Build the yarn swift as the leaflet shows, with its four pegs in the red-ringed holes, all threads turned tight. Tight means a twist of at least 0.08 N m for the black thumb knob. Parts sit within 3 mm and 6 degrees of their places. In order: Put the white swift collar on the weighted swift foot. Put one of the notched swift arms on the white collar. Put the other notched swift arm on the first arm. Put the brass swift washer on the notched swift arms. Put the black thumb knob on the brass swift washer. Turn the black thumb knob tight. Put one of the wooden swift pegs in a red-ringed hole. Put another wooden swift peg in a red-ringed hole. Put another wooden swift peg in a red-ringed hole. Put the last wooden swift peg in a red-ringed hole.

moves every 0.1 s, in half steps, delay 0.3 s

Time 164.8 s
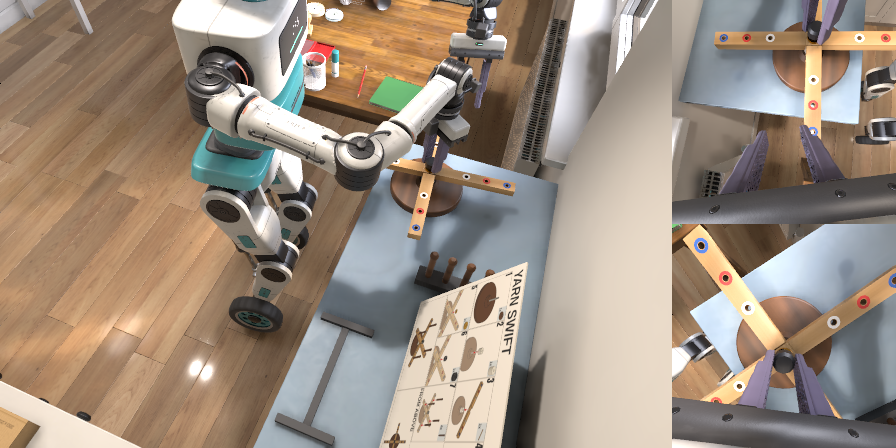C555 R563725451500600500540500408029e513663395 L589715494496593464401500511048e543671572

R502500499500602500500
R502500499500602500500
R502500499500602500500
R502500499500602500500
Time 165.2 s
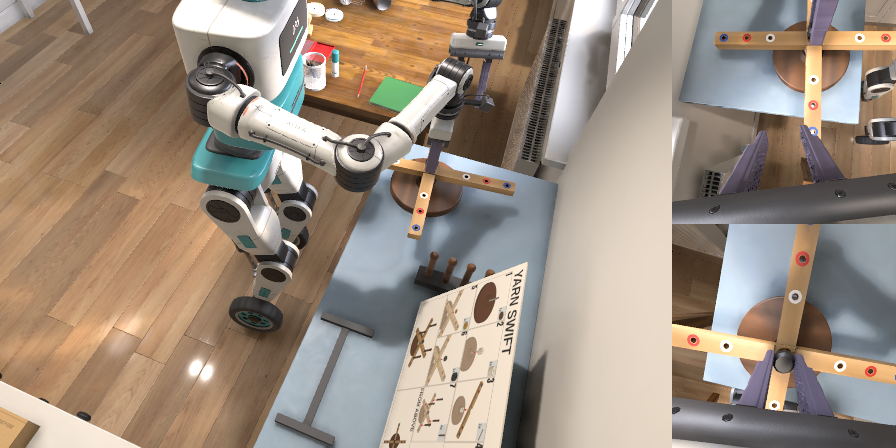C555 R563725451500600500465500406029e513664395 L589715494496593464401500511048e543671572

R502500499500600500500
R502500499500600500500
R501500497500598500500
R501500497500584500500
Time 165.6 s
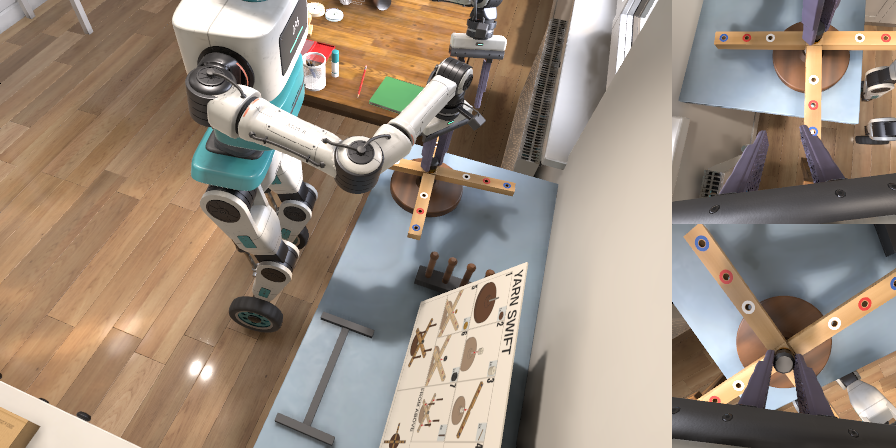C555 R563725451500600500409500458029e513665396 L589715494496593464401500511048e543671572

R501500497500566500500
R501500497500536500500
R501500497500512500511
hold
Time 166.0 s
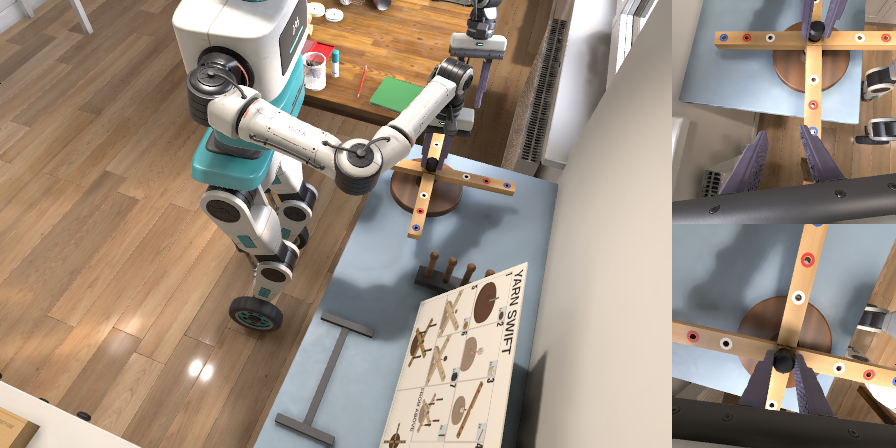C555 R563725451500600500404500528029e513667396 L589715494496593464401500511048e543671572

hold
hold
R500500500
hold
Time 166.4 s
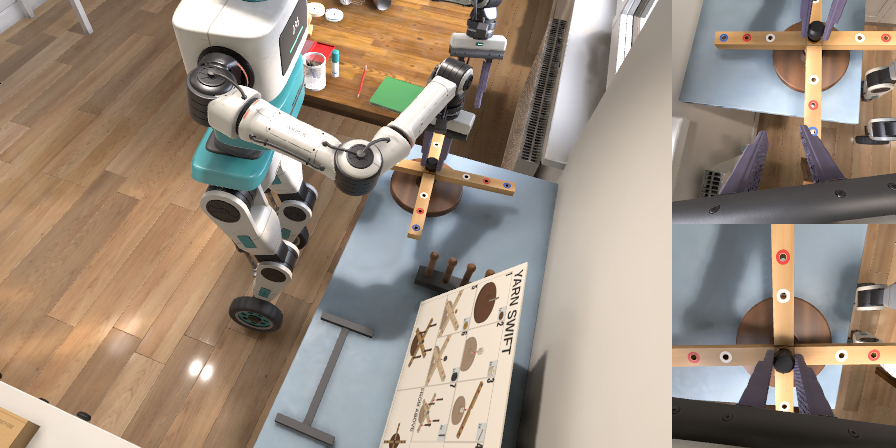C555 R563725451500600500410500544029e512668396 L589715494496593464401500511048e543671572

hold
hold
R500500500500474500500
R500500500500444500500
R500500500500422500500
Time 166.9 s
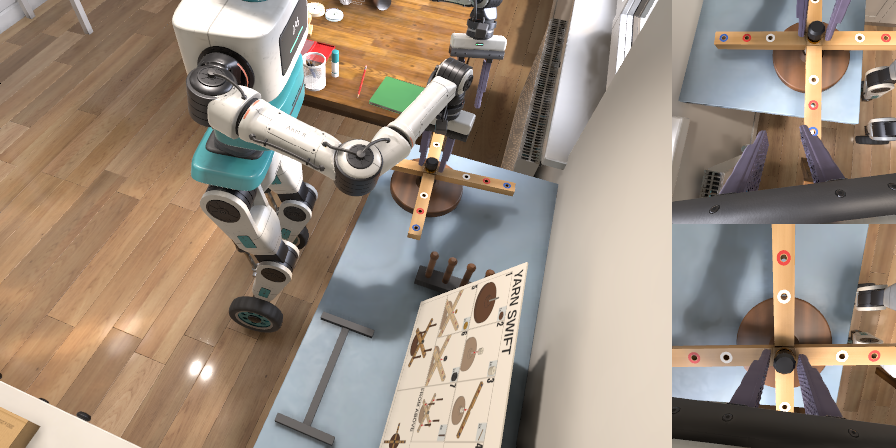C555 R564725451500600500410500543040e512668396 L589715494496593464401500511048e543671572

R500500500500408500500
R500500500500400500500
R500500500500398500500
R500500500500400500500
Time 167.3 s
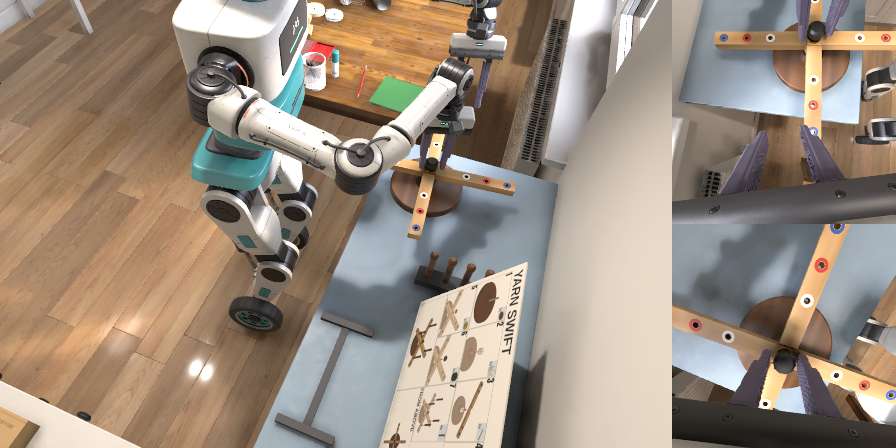C555 R564725451500600500400500499040e513667396 L589715494496593464401500511048e543671572

R500500500502400499500
R500500500502398499500
R500500500499398498500
R500500500499400498500
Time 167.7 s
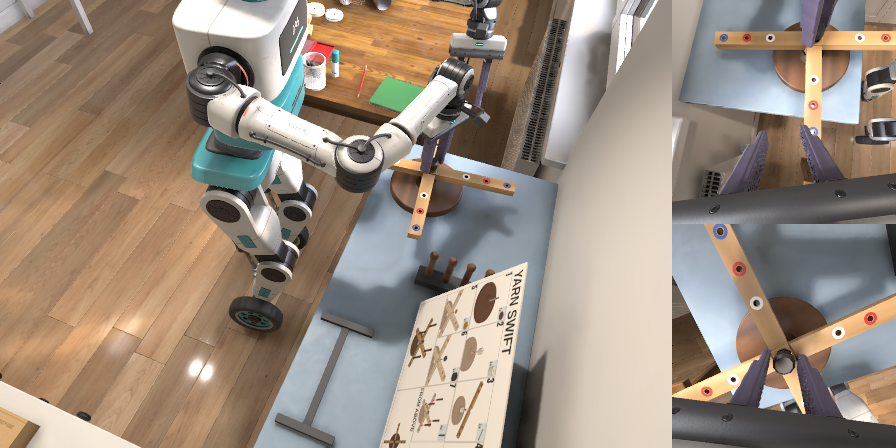C555 R564725451500600500429500429040e513665396 L589715494496593464401500511048e543671572

R500500500500400500500
R500500500500400500500
R500500500500398500500
R500500500500398500500
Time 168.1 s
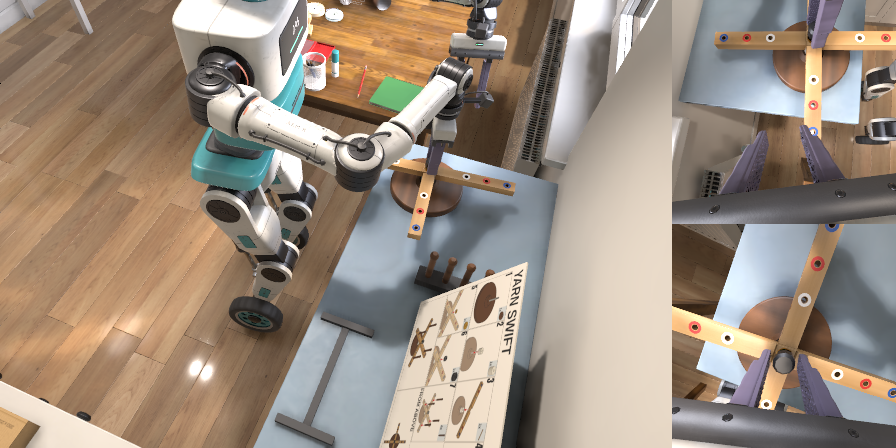C555 R563725451500600500499500400040e513663395 L589715494496593464401500511048e543671572

R500500500500400500500
R500500500500400500500
R500498500502398499500
R500498500502398499500
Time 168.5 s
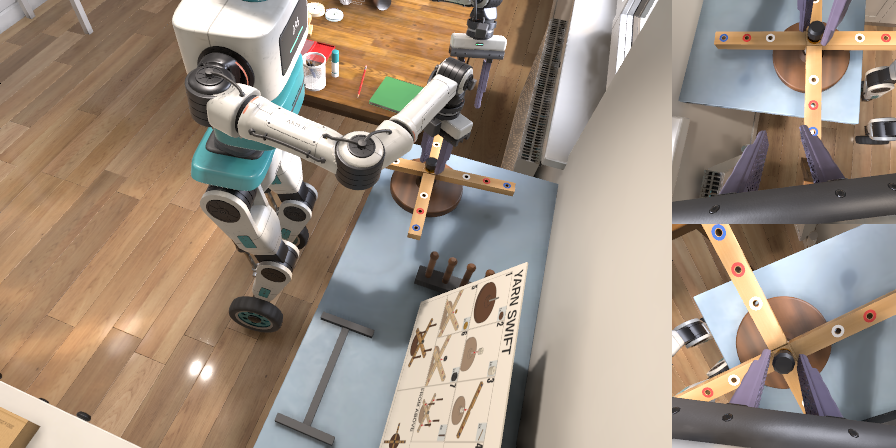C555 R564725451500600500569500428040e513662395 L589715494496593464401500511048e543671572

R500500500500400500500
R500502500500400500500
R500500500500400500500
R499500498500400500500
